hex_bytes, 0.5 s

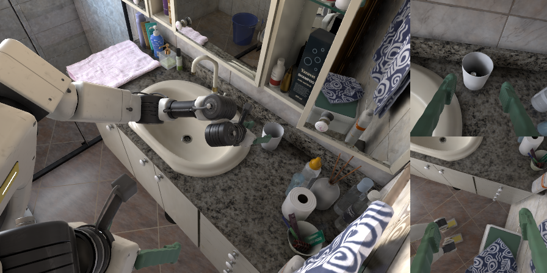R -110 499 156, 18 90 39, 94 -4 -34, 124. L 211 785 640, 62 59 53, 65 0 -76, 70. Camera 1770, 1 79 62, 100 -2 0

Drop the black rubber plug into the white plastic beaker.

8008008008008008000007B17F06C88067D67EB6FB
